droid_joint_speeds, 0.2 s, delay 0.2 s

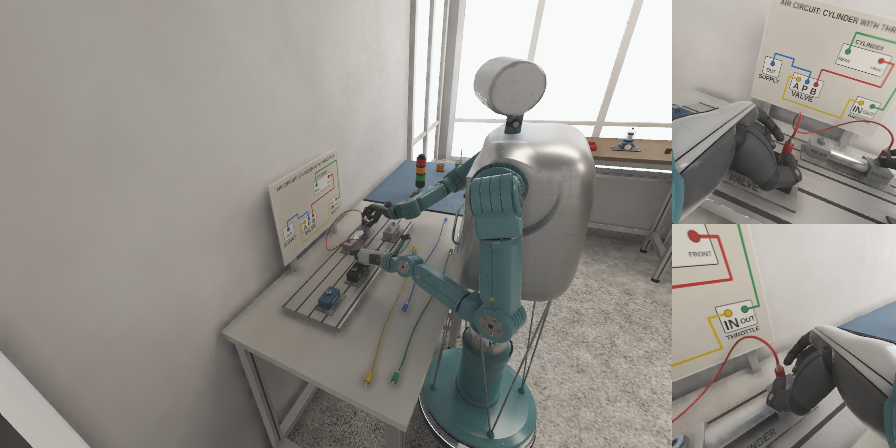R joints 43 29 -76 101 -22 -74 148, 551 -99 930, 67 45 -59, 63 -77 13, 13, tips 17 27 106, 17 67 108, 6 43 73. L joints -12 11 -19 117 -17 -25 87, 447 106 928, 57 -68 -46, -81 -56 -17, 13, tips 17 -27 107, 18 -66 107, 7 -44 73. Torso joints 372. Base. Camera 14 938 1589, 47 -73 -49, -86 -50 -9

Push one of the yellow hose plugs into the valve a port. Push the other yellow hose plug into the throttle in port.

[0.33, 0.22, -0.11, 0.49, 0.43, -0.28, -0.54, 0.87, 0.000, 0.000, 0.000, 0.000, 0.000, 0.000, 0.000, 0.000, 0.000, 0.03, 0.49, 0.06, 0.53, 0.30, -0.74, -0.12, 0.87, 0.000, 0.000, 0.000, 0.000, 0.000, 0.000, 0.000, 0.000, 0.000, -0.004, 0.000, 0.000, 0.00]
